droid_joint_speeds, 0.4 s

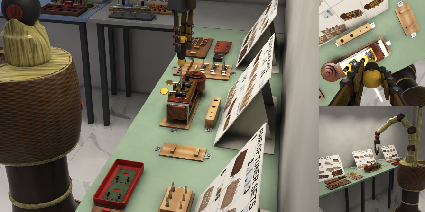R joints 15 5 29 93 -1 52 36, 554 -139 281, 1 -1 -100, -77 -64 0, 31. Torso joints 264. Camera 243 -1487 779, 15 87 -47, 98 -17 0

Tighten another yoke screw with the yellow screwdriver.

[0.01, 0.01, -0.01, -0.01, 0.02, 0.01, -2.16, 0.83, 0.000]
